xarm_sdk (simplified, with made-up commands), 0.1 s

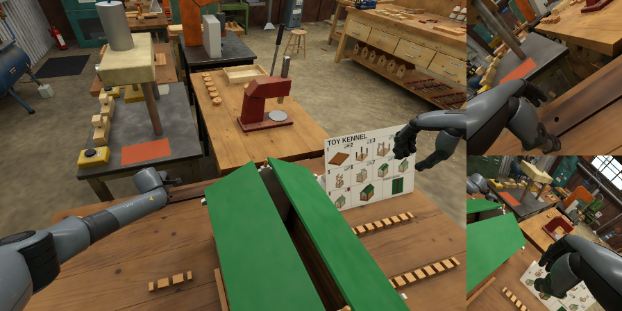R 475 -375 452, 0 1 -100, 90 43 0, 22, tips 16 27 124, 25 66 124, 6 66 125, -14 66 121. L 697 267 56, 2 -6 -100, -96 -27 0, 72, tips 17 -2 124, 28 -91 125, 6 -91 125, -17 -91 121. Base. Head 0 43. Camera 133 0 778, 73 0 -68, 0 -100 0
right.set_servo_cartesian([474.9, -375.2, 452.1, 179.9, -0.3, 115.3])
right.set_gripper_position(198)
right.move_thumb(16.5, 27.2, 123.8)
right.move_index(25.3, 66.1, 124.4)
right.move_middle(5.6, 65.9, 124.5)
right.move_ring(-14.3, 66.3, 121.2)
left.set_servo_cartesian([696.6, 267.1, 56.2, -179.9, -3.5, -74.1])
left.set_gripper_position(637)
left.move_thumb(16.8, -2.3, 123.7)
left.move_index(27.6, -90.6, 124.7)
left.move_middle(5.6, -91.0, 124.8)
left.move_ring(-16.5, -91.0, 121.0)
base.move(0.0, 0.0, 0.0)
head.move(0.0, 42.9)

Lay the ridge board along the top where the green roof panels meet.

right.set_servo_cartesian([475.1, -375.3, 451.9, 179.9, -0.3, 115.3])
right.set_gripper_position(197)
right.move_thumb(16.6, 27.3, 124.0)
right.move_index(25.4, 66.1, 124.4)
right.move_middle(5.6, 65.6, 124.5)
right.move_ring(-14.6, 66.3, 121.2)
left.set_servo_cartesian([699.3, 267.0, 43.8, -179.9, -3.5, -74.3])
left.move_thumb(17.0, -3.0, 123.7)
left.move_index(27.3, -90.8, 124.7)
left.move_middle(5.6, -90.7, 124.7)
left.move_ring(-16.1, -91.2, 121.0)
base.move(0.1, 0.0, 0.0)
